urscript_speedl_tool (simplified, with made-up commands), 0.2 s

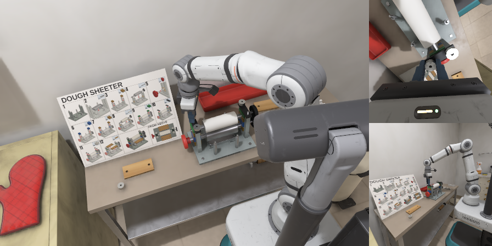R -51 773 703, 0 100 0, -17 0 -98, 25. Base. Camera 1697, -8 75 65, 99 10 0

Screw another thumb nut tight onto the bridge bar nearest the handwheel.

speedl(in_tool([0.001, 0.001, 0.001, 0.00, 0.04, 0.62]), a=5)
rq_move(255)
set_base([0.000, 0.000, 0.00])
